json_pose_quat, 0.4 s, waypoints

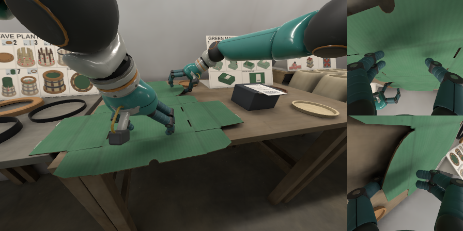R 729 -174 815, 39 62 -69, -8 76 64, 40, tips 0 -29 130, 12 28 130, -12 28 130. L 437 -24 818, 43 -21 -88, 35 94 -5, 85, tips 0 51 145, 12 -51 147, -12 -51 147. Base. Head -15 31. Camera 190 -23 994, 83 -22 -52, -26 -97 0
{"right": {"position": [0.729, -0.174, 0.815], "rotation": [0.199, 0.033, 0.917, 0.343], "gripper": 0.040, "thumb": [0.000, -0.029, 0.130], "index": [0.012, 0.028, 0.130], "middle": [-0.012, 0.028, 0.130]}, "left": {"position": [0.437, -0.024, 0.818], "rotation": [0.236, 0.165, 0.955, -0.068], "gripper": 0.085, "thumb": [0.000, 0.051, 0.145], "index": [0.012, -0.051, 0.147], "middle": [-0.012, -0.051, 0.147]}, "base": [0.000, 0.000, 0.000], "head": [-0.263, 0.542]}

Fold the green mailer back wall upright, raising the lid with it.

{"right": {"index": [0.012, 0.028, 0.131], "middle": [-0.012, 0.028, 0.131]}, "left": {"position": [0.441, -0.024, 0.795], "rotation": [0.235, 0.187, 0.951, -0.074], "thumb": [0.000, 0.051, 0.146], "index": [0.012, -0.050, 0.147], "middle": [-0.012, -0.050, 0.147]}, "head": [-0.261, 0.542]}
